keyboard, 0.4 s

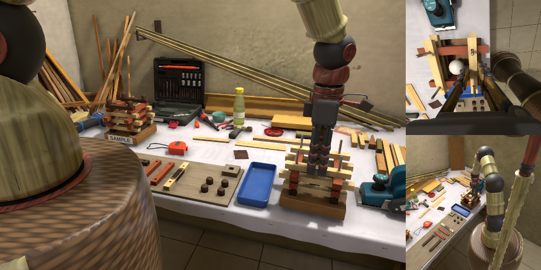R 277 366 636, 0 100 0, -40 0 -92, 23. Base. Camera 503, -1 40 92, 100 3 0

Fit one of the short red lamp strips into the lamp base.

> r3 z10
